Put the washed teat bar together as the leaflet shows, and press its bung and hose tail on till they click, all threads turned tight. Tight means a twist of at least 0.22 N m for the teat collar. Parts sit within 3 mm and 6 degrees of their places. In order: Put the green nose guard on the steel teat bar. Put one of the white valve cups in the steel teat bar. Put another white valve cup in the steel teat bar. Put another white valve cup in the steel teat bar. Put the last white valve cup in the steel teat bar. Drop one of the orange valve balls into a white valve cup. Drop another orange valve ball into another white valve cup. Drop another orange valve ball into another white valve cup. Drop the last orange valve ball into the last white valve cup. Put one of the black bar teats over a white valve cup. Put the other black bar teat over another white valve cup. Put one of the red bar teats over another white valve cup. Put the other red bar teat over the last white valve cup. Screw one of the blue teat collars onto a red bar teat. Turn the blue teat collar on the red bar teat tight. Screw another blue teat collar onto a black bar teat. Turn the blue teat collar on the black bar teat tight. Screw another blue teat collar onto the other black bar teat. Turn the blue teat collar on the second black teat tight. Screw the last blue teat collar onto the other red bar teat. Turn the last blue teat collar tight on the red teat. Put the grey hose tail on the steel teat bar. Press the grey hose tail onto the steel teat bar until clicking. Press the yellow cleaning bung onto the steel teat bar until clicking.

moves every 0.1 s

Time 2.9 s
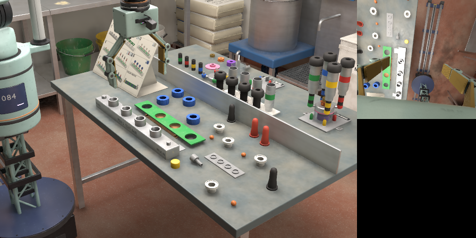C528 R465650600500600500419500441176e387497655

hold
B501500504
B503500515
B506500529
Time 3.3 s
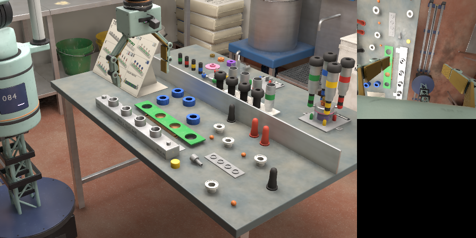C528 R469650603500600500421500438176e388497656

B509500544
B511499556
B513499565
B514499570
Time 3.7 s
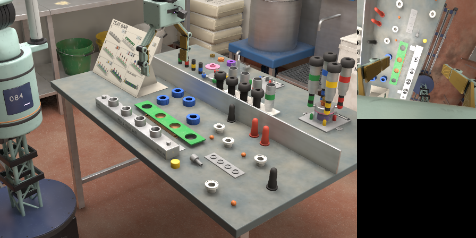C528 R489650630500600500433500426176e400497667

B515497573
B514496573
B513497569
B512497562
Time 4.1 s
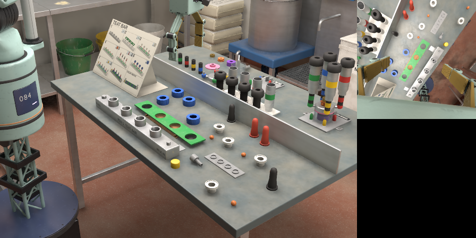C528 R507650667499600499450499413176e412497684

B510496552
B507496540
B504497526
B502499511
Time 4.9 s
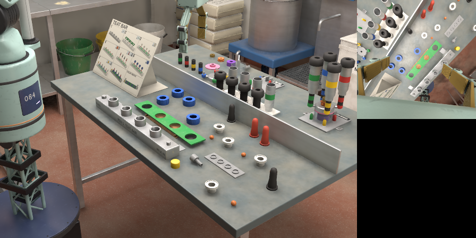C528 R512650685500600500459500409176e416497695

hold
R500501500
R500506500e500506500
R500514500e500514500
R500522500e501521500
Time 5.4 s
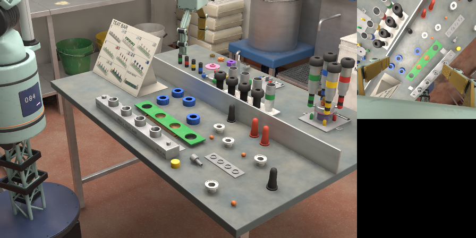C528 R512653685500600500459500409176e417500694

R500526500e502523500
R500525500e502523500
R500522500e500521500
R500519500e499520500
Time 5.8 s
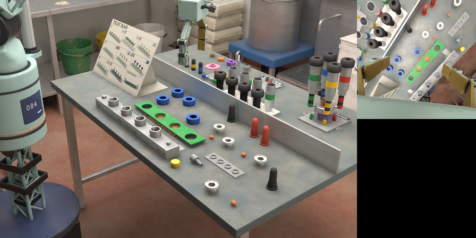C528 R512664685500600500459500409176e417510694

R500520500e499520500
R500521500e500521500
R500522500e500521500
R500521500e500521500
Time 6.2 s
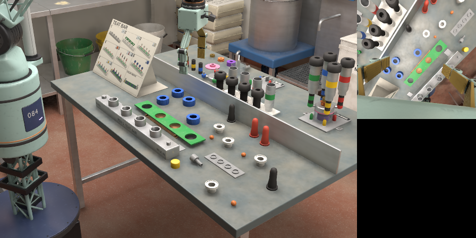C528 R512673685500600500459500409176e417519694

R500518500e498519501
R500512500e496516501
hold
hold
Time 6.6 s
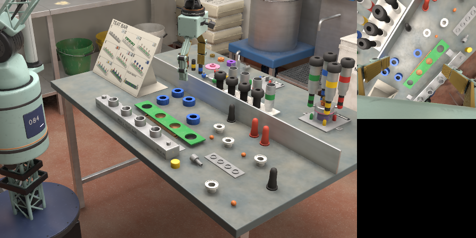C528 R512679685500600500459500409176e416525694

R500499500
hold
hold
R496505499500501500460
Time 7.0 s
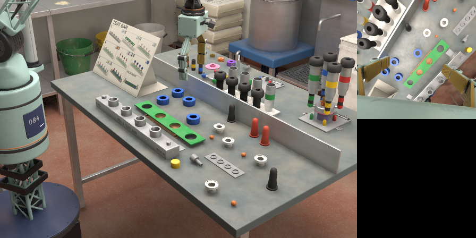C528 R512678685500600500459500409176e416525694

R491511498500502500460
R481523495500507500460
R471534493500514500460
R463545491500520500460
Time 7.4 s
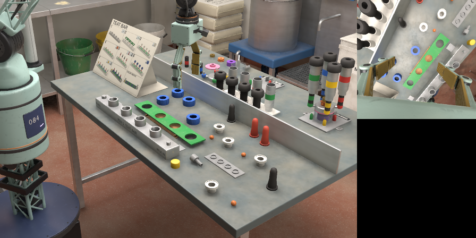C528 R504688683500600500449500414142e416525693

R460550490500524500460
R462554490500525500465
R468552492499522500500
R479544496499515501500
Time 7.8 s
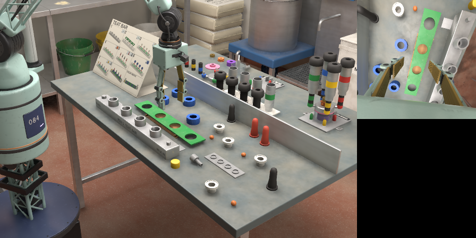C528 R488710679501600500423501437093e421529689

R489532498500507501500
R497520499500503501500
R499510500
R500503500
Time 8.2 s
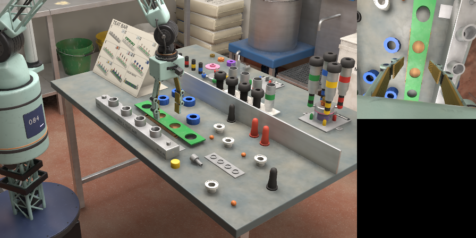C528 R485720678500600500418500443093e426534687

hold
R500500500
hold
R500501500
R500507499
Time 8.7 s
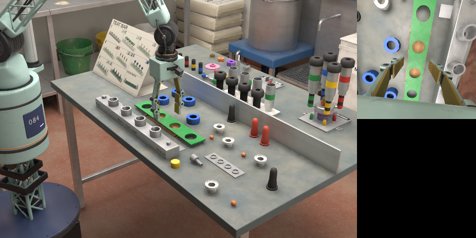C528 R485721678500600500418500442092e426534688

R500513499
R500514499
R499510500500500499500
R500505500
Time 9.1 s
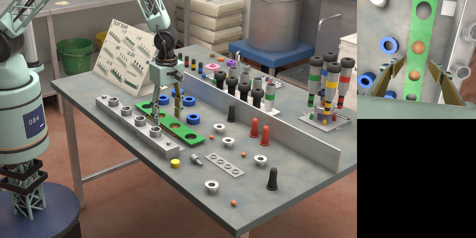C528 R485726678500600500418500442092e430537687

R500502500
hold
R500500500500500500475
hold
hold
